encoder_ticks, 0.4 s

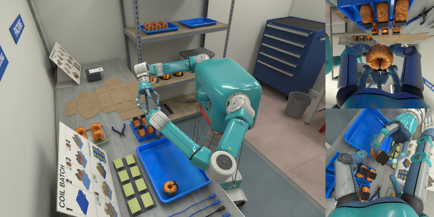R joints 80 27 -43 89 -82 69 -114, 462 85 1005, -8 78 -62, 100 10 0, 76, tips 0 -44 123, 95 0 110, 0 45 123, -96 0 109. L joints 56 66 -35 112 -62 55 99, 456 138 971, 9 -86 -50, 66 43 -62, 56, tips 0 36 123, 35 0 123, 0 -33 122, -34 0 123. Torso joints 326. Base. Camera 510 957 1604, -11 -81 -58, -99 15 -2
2961,2353,1563,3061,1113,2832,755,76,0,-44,123,95,0,110,0,45,123,-96,0,109,2680,2799,1648,3324,1342,2676,3170,56,0,36,123,35,0,123,0,-33,122,-34,0,123,326,0,0,2048

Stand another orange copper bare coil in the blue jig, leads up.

2954,2294,1526,3022,1075,2790,740,76,0,-44,123,97,0,109,0,46,123,-96,0,109,2679,2800,1649,3325,1343,2676,3170,41,0,17,117,8,-2,113,-2,-8,113,-8,-2,113,326,0,0,2048
